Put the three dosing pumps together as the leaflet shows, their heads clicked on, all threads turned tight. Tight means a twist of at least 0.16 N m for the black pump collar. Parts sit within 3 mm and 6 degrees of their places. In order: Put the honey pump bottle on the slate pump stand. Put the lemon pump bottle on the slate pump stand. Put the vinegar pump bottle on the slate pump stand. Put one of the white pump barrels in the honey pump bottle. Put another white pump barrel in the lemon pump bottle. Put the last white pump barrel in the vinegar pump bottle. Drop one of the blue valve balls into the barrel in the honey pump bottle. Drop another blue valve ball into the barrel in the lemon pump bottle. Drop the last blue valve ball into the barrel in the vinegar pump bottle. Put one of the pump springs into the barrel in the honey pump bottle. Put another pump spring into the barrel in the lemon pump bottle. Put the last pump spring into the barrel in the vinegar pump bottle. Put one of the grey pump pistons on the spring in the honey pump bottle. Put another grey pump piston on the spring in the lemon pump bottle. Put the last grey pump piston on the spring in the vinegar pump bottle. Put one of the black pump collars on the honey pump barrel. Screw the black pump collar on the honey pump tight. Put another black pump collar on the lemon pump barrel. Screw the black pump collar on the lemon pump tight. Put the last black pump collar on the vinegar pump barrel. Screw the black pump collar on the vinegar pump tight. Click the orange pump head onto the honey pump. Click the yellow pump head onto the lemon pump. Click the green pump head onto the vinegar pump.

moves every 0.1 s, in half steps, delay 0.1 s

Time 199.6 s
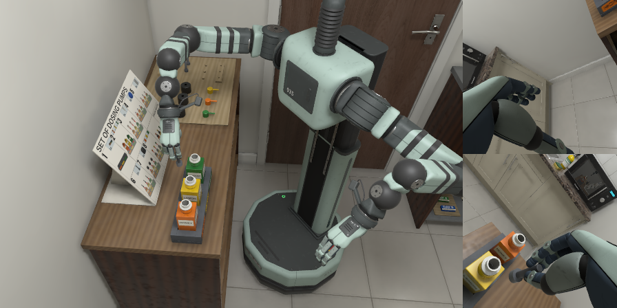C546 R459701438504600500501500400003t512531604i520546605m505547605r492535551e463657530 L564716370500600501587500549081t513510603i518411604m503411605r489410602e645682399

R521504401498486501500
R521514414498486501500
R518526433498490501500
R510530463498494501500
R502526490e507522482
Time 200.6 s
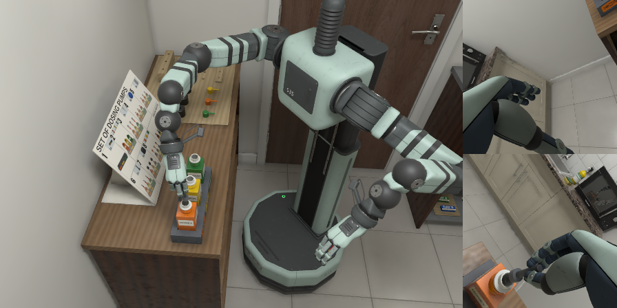C546 R465709413504600500513499401003t512531604i520546604m505547605r492535550e473657502 L564716371500600501587500549081t513510603i518411604m503411605r489410602e645682399

hold
R502502504499500503500
R502510505497500508500
R502518505497500508500
R502522505498500505500
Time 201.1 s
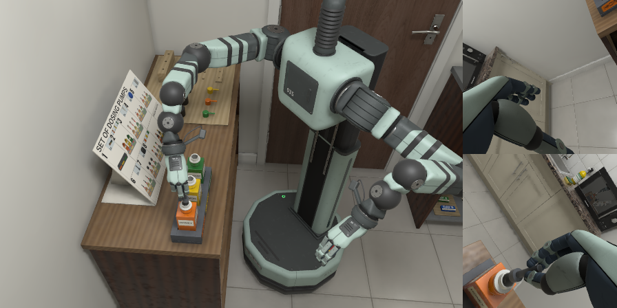C546 R465710413501600499514498401003t512531604i520546604m505547605r492535550e472658503 L564716370500600501587500549081t513510603i518411604m503411605r489410602e645682399

R503524503
R502522504499500503500
R502514504
R502506504
hold
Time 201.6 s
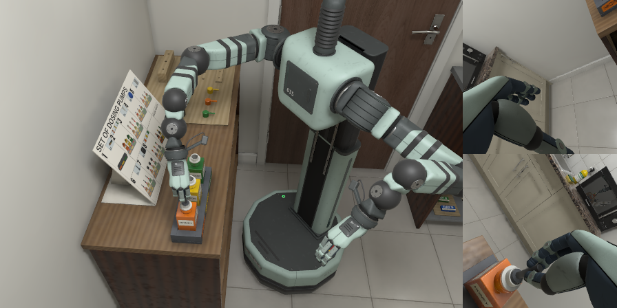C546 R466716413498600498514498401003t512531604i520546604m505547605r492535550e471662505 L564716370500600501587500549081t513510603i518411604m503411605r489410602e645682399

hold
hold
hold
R500498504
R501498506
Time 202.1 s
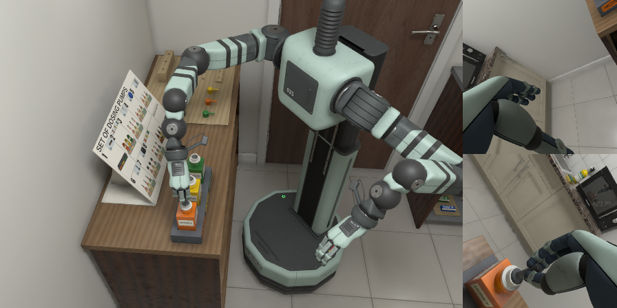C546 R466716413498600498514498401003t512531604i520546604m505547605r492535550e471662505 L564716370500600501587500549081t513510603i518411604m503411605r489410602e645682399

R501498506
hold
hold
R502504504
R502510504
R502514504
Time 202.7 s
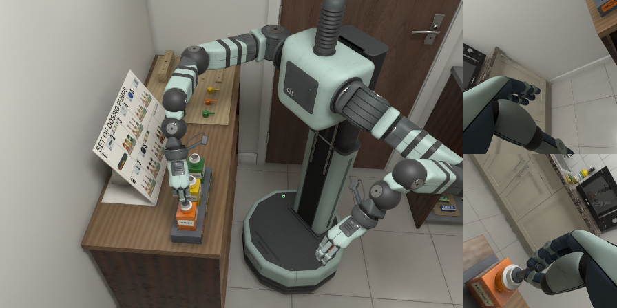C546 R465716413498600498514498401003t512531604i520546604m505547605r492535550e470662505 L564716370500600501587500549081t513510603i518411604m503411605r489410602e645682399

R501512502t500503499i500498500
R501508502t500501500i500499500m500499500
R502502504t500499500i500501500m500501500
hold
Rt500499500i500502500m500501500
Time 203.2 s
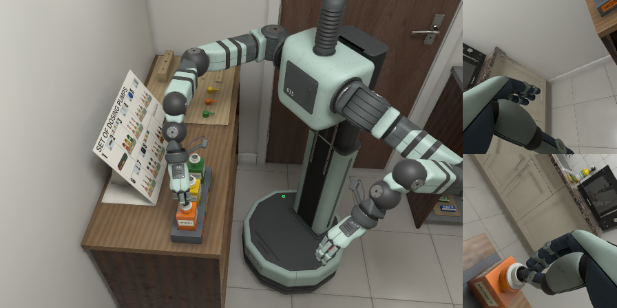C546 R466719413498600498514498401004t512530604i520546605m505547605r492535550e470663505 L564716370500600501587500549081t513510603i518411604m503411605r489410602e645682399

Rt500499500m500501500
Rt500497500i500503500m500504500
Rt500493500i500507500m500508500r500500502
Ri500507500r500499503
Rt501495500i500506500r500499504
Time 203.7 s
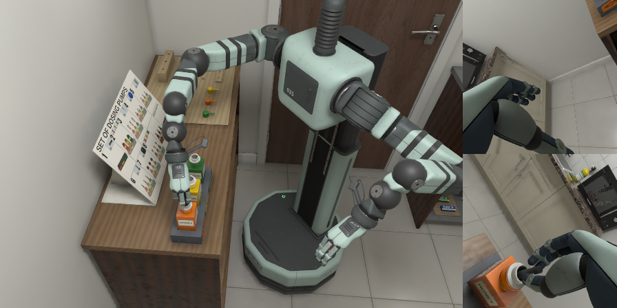C546 R465719414498600498514498401015t512525604i520552605m505553605r492535551e470664505 L564716370500600501587500549081t513510603i518411604m503411605r489410602e645682399

Rr500499504
Ri500502501
R502496504
R502484504
R500470504
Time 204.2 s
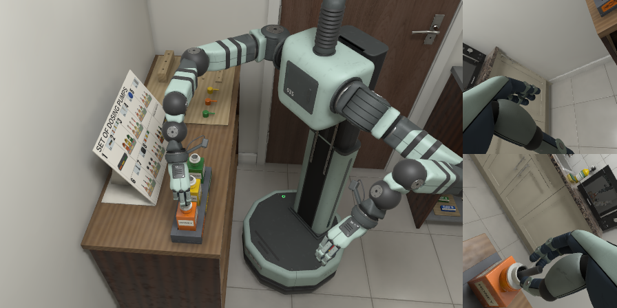C546 R466719414499600498514498401022t513522604i520557606m505556605r492534555e470663505 L564716370500600501587500549081t513510603i518411604m503411605r489410602e645682399

R500458509500502500500
R499452518500504500500e496484511
R493460549499510498500
R488474582499516498500m501501500
R486484601500518500500
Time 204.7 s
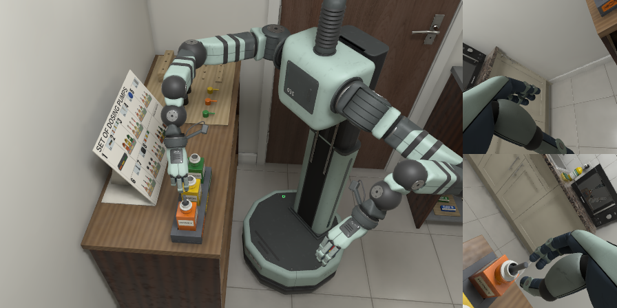C546 R464709421499600498508498400022t513522604i520557606m505556605r492534555e468659510 L564716370500600501587500549081t513510603i518411604m503411605r489410602e645681400

R485490608500518500500
R485496609501518497500
R487500609501518497500e491516598
R487504609502518499500
R485506609500518500500
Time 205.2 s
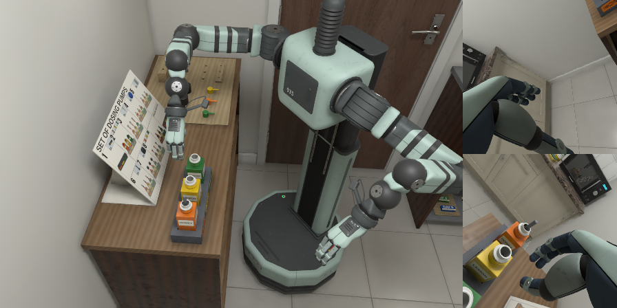C546 R460707450499600498490498401023t513522604i520557606m506557605r492534555e462661539 L564716371500600501587500549081t513510603i518411604m503411605r489410602e645682399

R484504612499518498500
R486506611501518497500
R488508610502518499500
R487508609500520500500e540512594
R487508609500520500500e548514593
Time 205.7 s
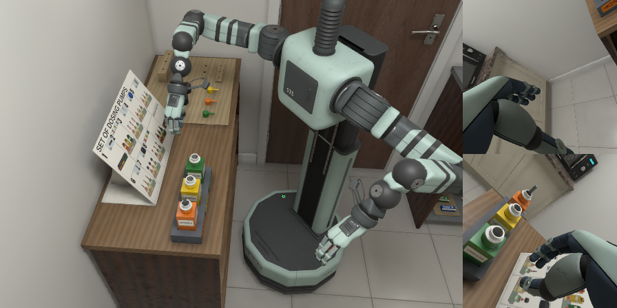C546 R455709480499600498472498404023t513522604i520557606m506557605r492534555e467663568 L564716371500600501587500549081t513510603i518411604m503411605r489410602e645682399

R487510609502518499500
R490512610501518497500
R490512610499518498500t500499500i500501500
R490512610500520500500
R492512609502520499500
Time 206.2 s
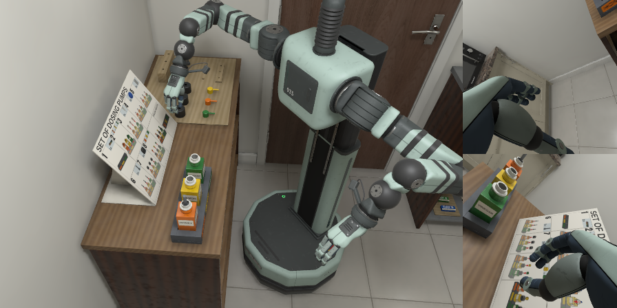C546 R451712510499600498455498411023t513522604i520557606m506557605r492534555e484665593 L564716371500600501587500549081t513510603i518411604m503411605r489410602e645682399

R491512607502520499500
R491512607500520500500
R492514609500520500500e582496542
R492514611500520500500e577494531
R494514610502520499500e571494525
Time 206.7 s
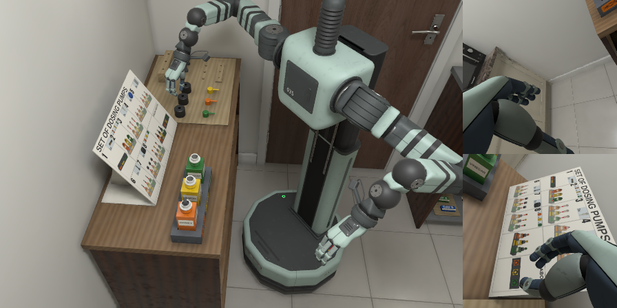C546 R448716540499600499439499421024t513521604i520558606m506557605r492534555e506665608 L564716371500600501587500549081t513510603i518411604m503411605r489410602e645681399

R494514608502520499500e564492520
R494516608500520500500e559494515
R495516607500522500500e553498511
R496516609500522500500
R498518608502522499500
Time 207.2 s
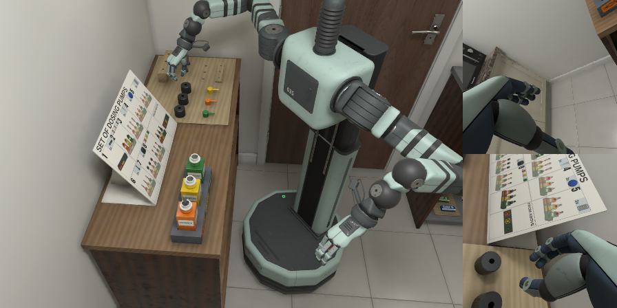C546 R446721569500600499424499435024t513521604i520558606m506557605r492534555e524664613 L564716371500600501587500549081t513510603i518411604m503411605r489410602e645681399

R497518606502522499500
R497520606502520499500
R500520607502522499500
R502522607501522502500
R502524607501522502500
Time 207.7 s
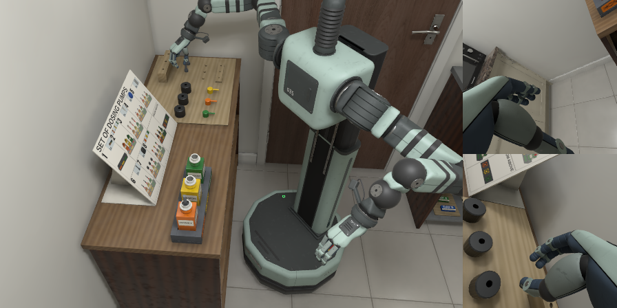C546 R445726599500600500412500452024t513521604i520558606m506557605r492534555e531663614 L564716371500600501587500549081t513510603i518411604m503411605r489410602e645681399

R502524607502524499500
R503528604502524499500
R503532599503522501500
R504536588500522500500
R506540572500520500500
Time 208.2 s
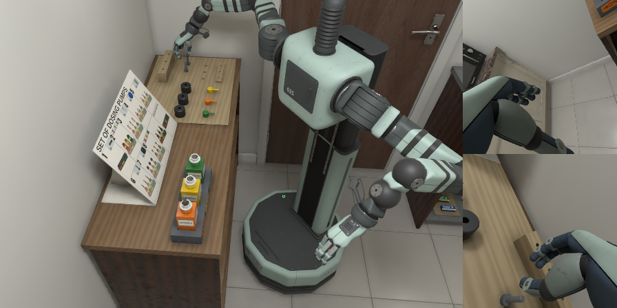C546 R445734628500600500404500472024t513521604i520558606m506557605r492534555e529665613 L564716371500600501587500549081t513510603i518411604m503411605r489410602e645681399

R503536540503512501500
R502528514503506501500
R500514500
R501504497
R501500497500500500500
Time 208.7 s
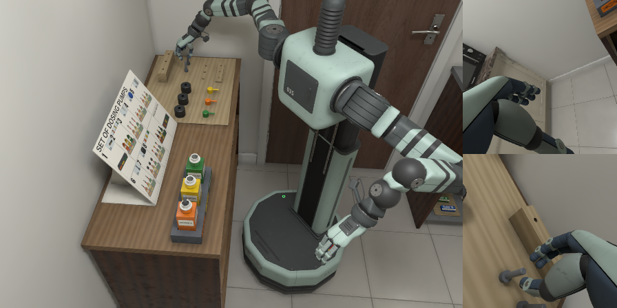C546 R445742636500600500402500480024t513521604i520558606m506557605r492534555e526668613 L564716371500600500587500549081t513510603i518411604m503411605r489410602e645681399

R502498499
R502500499
R502514499
R500528500
R500532500
R502528499
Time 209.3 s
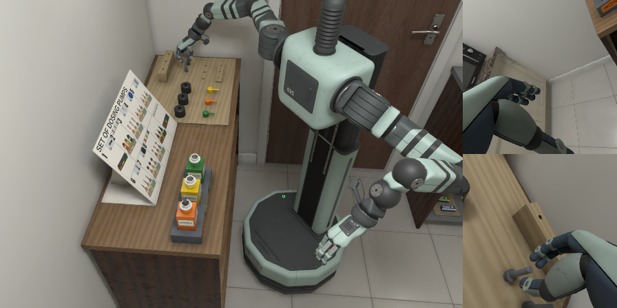C546 R446746636500600500402500480024t513521604i520558606m506557605r492534555e525670613 L564716371500600500587500549081t513510603i518411604m503411605r489410602e645681399

R502516499
hold
R502500499
Rt500501500i500497500m500498500
Rt500505500i500494500m500495500
Ri500494500
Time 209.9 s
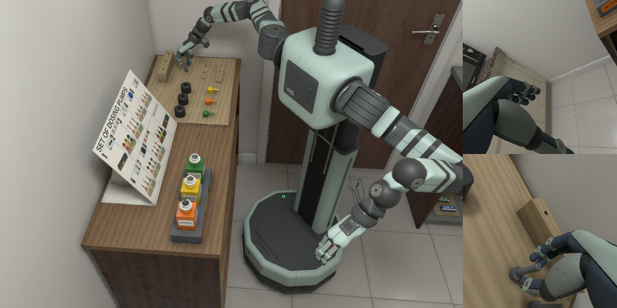C546 R446749636500600500402500480022t513522604i520556606m506556605r492534555e524672613 L564716371500600500587500549081t513510603i518411604m503411605r489410602e645681399

Ri500493499m500495500
Rt500504500m500495500
Rm500495500
Rt500504500i500498500
Rt500501500i500501500m500499499
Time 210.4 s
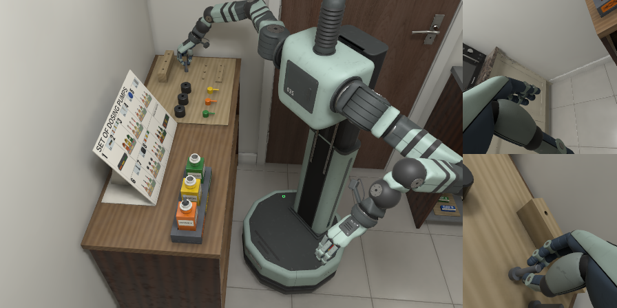C546 R446749636500600500402500480008t513528604i520548605m506548605r492534555e524672613 L564716371500600500587500549081t513510603i518411604m503411605r489410602e645681399

Rt500504499i500498500m499497499r500500499
Rt500505499i499497500r500500497
Ri499497499
R501492497i499497499m500498499
R502484499t501504499i500496499m500498499r500500498
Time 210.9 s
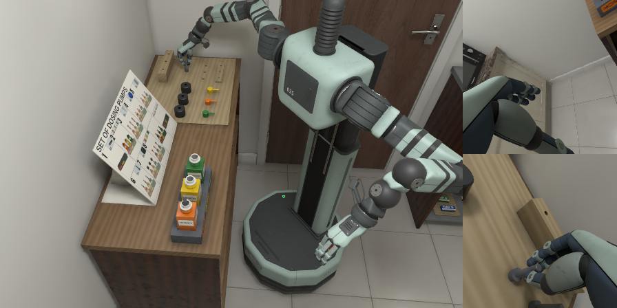C546 R446749636500600500402500480004t513531604i519547605m505546605r492534553e524672613 L564716371500600500587500549081t513510603i518411604m503411605r489410602e645681399

R500480500
R500482500r500501498
Rm500498500
R502496499i499498499
Rt500503499m500499500
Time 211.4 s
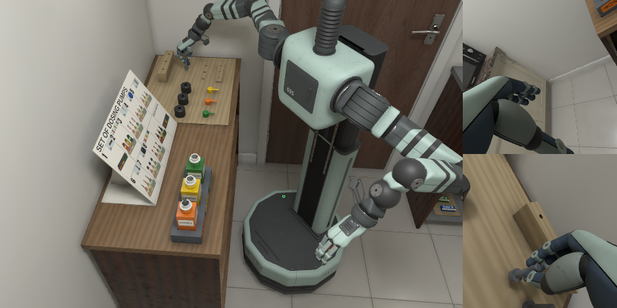C546 R446746636500600500402500480003t513530604i520547605m505545605r492535550e525670613 L564716371500600500587500549081t513510603i518411604m503411605r489410602e645681399

Rt500502499r500500501
Rt500501500m501500500
Ri500498500r500500502
R501498497t500503499
R500500496t501503499
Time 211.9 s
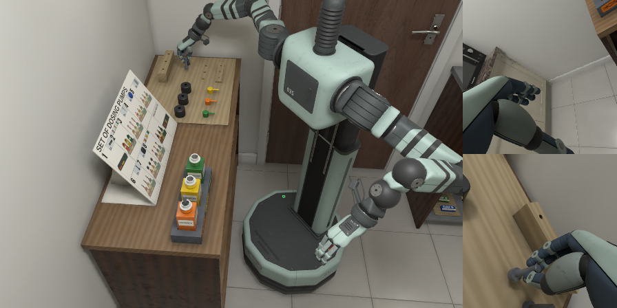C546 R446746635500600500402500480004t513529605i520547606m506545605r492535552e525670613 L564716371500600500587500549081t513510603i518411604m503411605r489410602e645681399

R501500497t501502499m499500500
hold
R502498499t500501500i499499499r500499501
hold
R501492497t500501500
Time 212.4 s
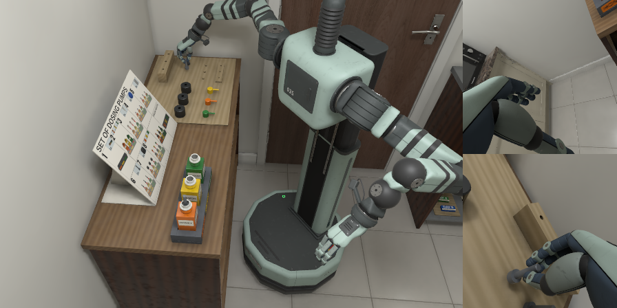C546 R446746635500600500402500480005t513529604i520547606m505545605r492534553e525670613 L564716371500600500587500549081t513510603i518411604m503411605r489410602e645681399

R502480495500498500500r500500501
R504468479500492500500e512488503
R502458451500482500500e518486505
R504454426500476500500t500502500
R506458410497474499500
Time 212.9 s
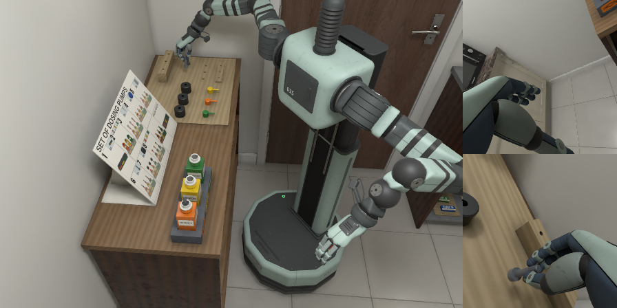C546 R446738628500600500404500471005t513529604i520547605m505545605r492534554e528667613 L564716371500600500587500549081t513510603i518411604m503411605r489410602e645681399

R504462402497474499500r500500499
R504466397497474499500
R505470399497474499500t500501499
R505472399497474499500
R505472399498474501500r500500501
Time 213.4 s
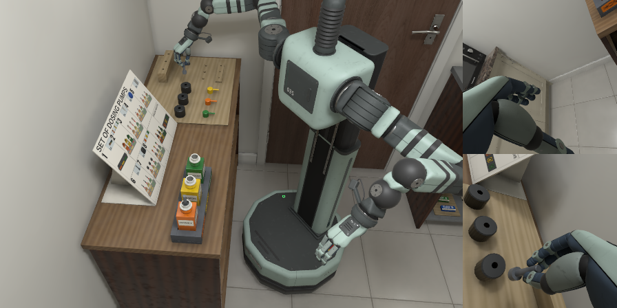C546 R448729600501600499415500448005t513529605i520547605m505545605r492534553e532663614 L564716371500600500587500549081t513510603i518411604m503411605r489410602e645681399

R506472396498474501500
R506474396497476499500t501505499i500498499m500499499
R507476398497476499500t501506499i500497499m500498499r500500498
R507476398497474499500
R509476397497476499500
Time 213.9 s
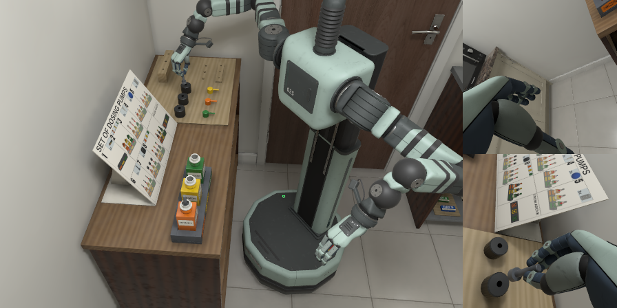C546 R450722572501600498430499429003t513531604i520547605m505545605r492534553e528663613 L564716371500600500587500549081t513510603i518411604m503411605r489410602e645681399

R508476396498476501500t500503499r500501498
R509476397498476501500t500502499
R509478397497476499500t500501500i499498500m501500500
R509478397497476499500r500500501
R509478397498476501500t500501500r500499502
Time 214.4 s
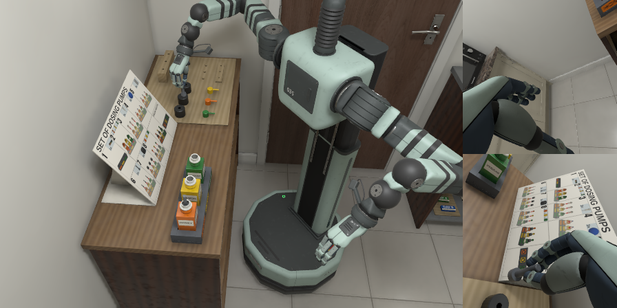C546 R452716543502600497448499415004t513530604i520547606m505545605r492535550e515664611 L564716371500600500587500549081t513510603i518411604m503411605r489410602e645681399

R511480397498476501500
R511480397496476500500r500500502
R512480398496476500500t501501499i500499499m499500500
R512480398498478501500
R513482398498478501500r500500501
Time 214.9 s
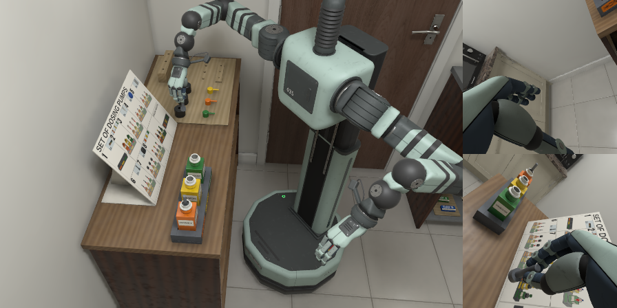C546 R455710515503600495469496405004t513529604i520547605m505545605r492534553e493665601 L564716371500600501587500549081t513510603i518411604m503411605r489410602e645681399

R513482398498476501500
R513482398498476501500t500505499i499497500m500499500
R513484398498478501500t501506498i499497499m500498499r500500498
R513484398496478502500
R516484399496476502500t500504499e452498403
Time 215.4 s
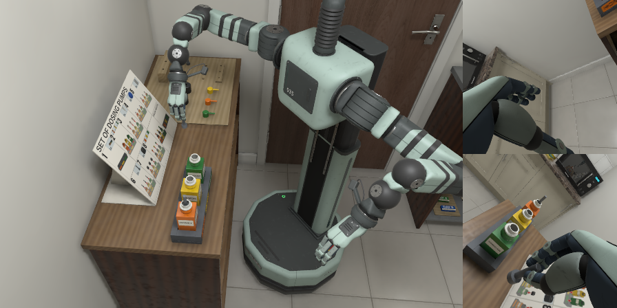C546 R459706486503600495490495401003t513531604i520547606m505545605r492534553e473664579 L564716371500600501587500549081t513510603i518411604m503411605r489410602e645682399

R516486399498476501500r500500498e456498401
R516490399498478501500i499496499e466494399
R516490399497478503500t501505499e475494400
R516492399496476502500r500501499
R517496400496476502500t501504499
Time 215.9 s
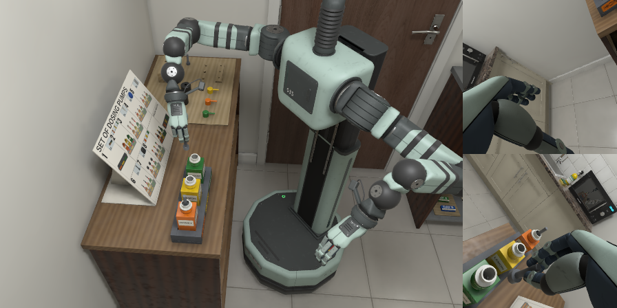C546 R463703457504600494513494401003t513531604i520547606m505545605r492534551e463662552 L564716371500600501587500549081t513510603i518411604m503411605r489410602e645682399

R516504409496476502500t500503499i500497499m500499500
R515514425498480501500t500502499m501500500r500500501
R511520451499486503500t500501500i500498499
R504524480499492503500r500499502
R502520499t500501500r500499502
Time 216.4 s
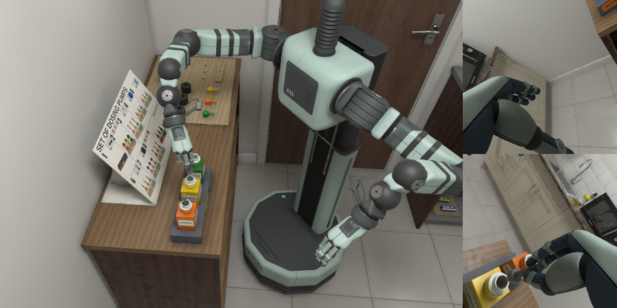C546 R467706436504600494531493405004t513530604i520547605m506545605r492535551e463660529 L564716370500600501587500549081t513510603i518411604m503411605r489410602e645682399

Rm499500500r500499502
Rt501501500i500499500
Rr500500501
Rr500500501
hold
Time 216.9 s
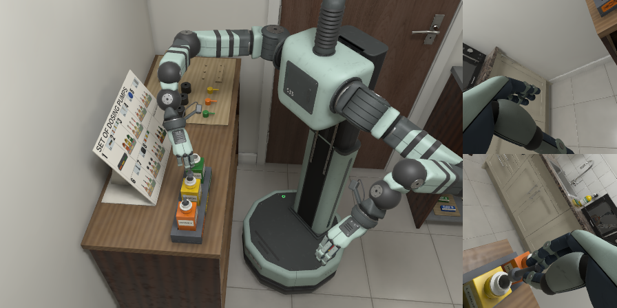C546 R467708436504600493531492405005t513529605i520547606m505545605r492534553e463661528 L564716370500600501587500549081t513510603i518411604m503411605r489410602e645682399

Rr500500501
R499498507
hold
hold
R502500504
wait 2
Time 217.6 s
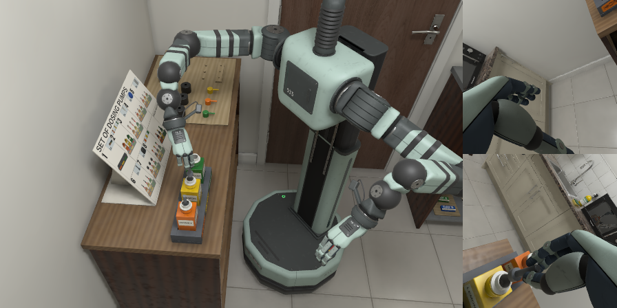C546 R467708437504600493531492405005t513529605i520547606m505545605r492534554e463662529 L564716370500600501587500549081t513510603i518411604m503411605r489410602e645682399

R501504502503500503500
R503512501510500507500e505498476
R503518501511500506500
R502524499509500505500
R501526502
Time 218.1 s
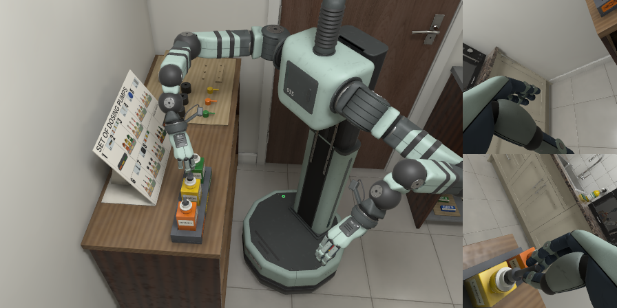C546 R467712437500600500531500405005t513529605i520547606m505545605r492534554e463661526 L564716370500600501587500549081t513510603i518411604m503411605r489410602e645682399

R502522504
hold
R502502504
hold
hold
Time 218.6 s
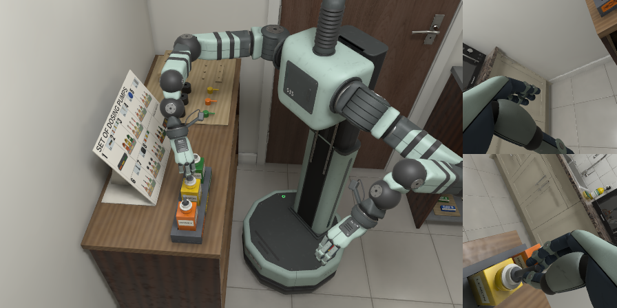C546 R467716437499600501531501405005t513529605i520547606m505545605r492534554e463663525 L564716371500600501587500549081t513510603i518411604m503411605r489410602e645682399

R501504502
R499510503
R500514504
R502514504i499499500
Rt500501500i500499500
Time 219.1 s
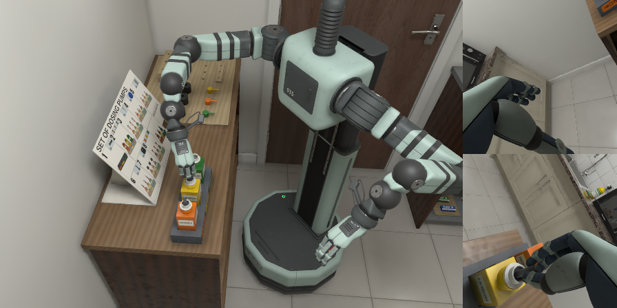C546 R467718437499600501531501405005t513529605i520547606m505545605r492534554e463664525 L564716370500600501587500549081t513510603i518411604m503411605r489410602e645682399

Rt500499500i500501500
Rm500501500
Rt500499500i500502500m500502500
Rt500498500
Rt500497500i500504500m500505500
Rt500494500i500507500m500508501r500500501
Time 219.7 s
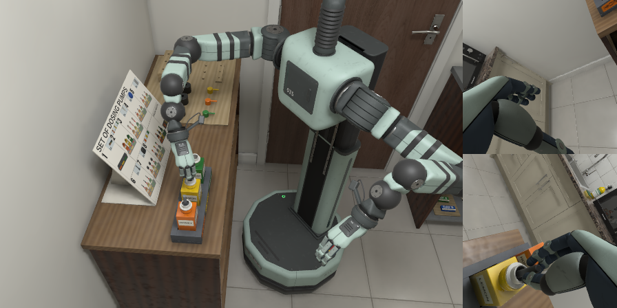C546 R467719437499600501531501405008t513528605i520549606m505547605r492534554e463664525 L564716370500600501587500549081t513510603i518411604m503411605r489410602e645682399

Rt500494500i500507500m500509501
Rt500496500m500506500
hold
hold
hold
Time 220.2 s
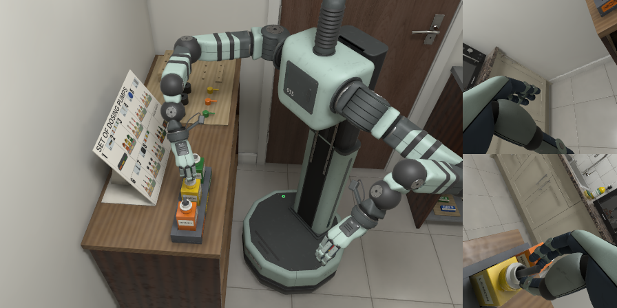C546 R467719437499600501531501405022t513522605i520556606m505556605r492534555e463664525 L564716370500600501587500549081t513510603i518411604m503411605r489410602e645682399

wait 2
R501486502
R500472504
R501458508500502500500
R498452516500506500500e501484506
R495460544500514500500
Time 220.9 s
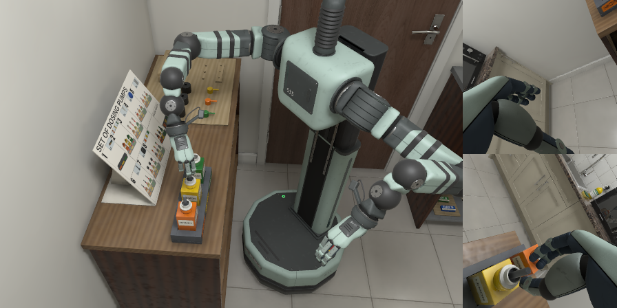C546 R467712437499600501530501405022t513522605i520556606m505556605r492534555e463661525 L564716370500600501587500549081t513510603i518411604m503411605r489410602e645682399

R490472575500522500500
R486480596498526501500
R484488606500528500500
R485494608499528498500
R486496605499526498500e518512599
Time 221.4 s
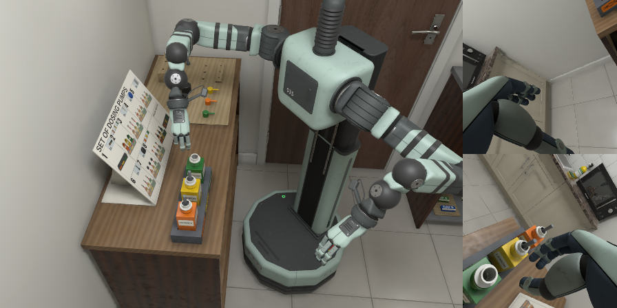C546 R463706460499600501508501400022t513522605i520556606m505556605r492534555e462660546 L564716371500600501587500549081t513510603i518411604m503411605r489410602e645682399

R486500605500526500500
R484504606500528500500i499501500m500501500
R485506608500528500500
R486506607502528499500
R486506605502528499500
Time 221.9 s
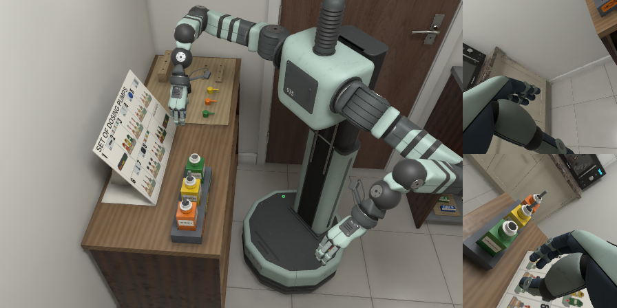C546 R458707489499600500481500402023t513521605i520557606m505557605r492534555e471663575 L564716371500600501587500549081t513510603i518411604m503411605r489410602e645682399

R486508605500526500500
R488508606500528500500
R488510606500528500500
R488510606500528500500
R487510604500528500500
